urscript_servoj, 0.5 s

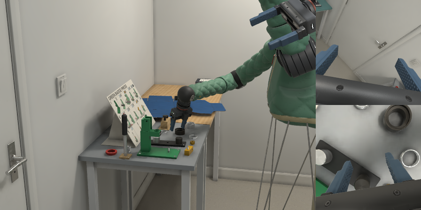R joints 39 48 -64 122 -144 99 105, 624 -230 78, 25 -23 -94, -67 -74 0, 63. L joints 154 9 72 128 90 96 -104, 219 762 704, 88 25 -40, 41 -82 41, 110. Torso joints 806. Base. Camera 235 1937 842, 21 -94 -28, -98 -22 -1
servoj([0.6847, 0.8384, -1.1245, 2.1257, -2.5191, 1.7295, 1.8380]) # right
rq_move(109) # right
servoj([2.6909, 0.1619, 1.2557, 2.2323, 1.5781, 1.6710, -1.8094]) # left
rq_move(0) # left
set_torso([0.806])
set_base([0.000, 0.000, 0.0000])

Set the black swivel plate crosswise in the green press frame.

servoj([0.6892, 0.8186, -1.1544, 2.1432, -2.5387, 1.7182, 1.7861]) # right
set_base([0.000, 0.000, -0.0002])
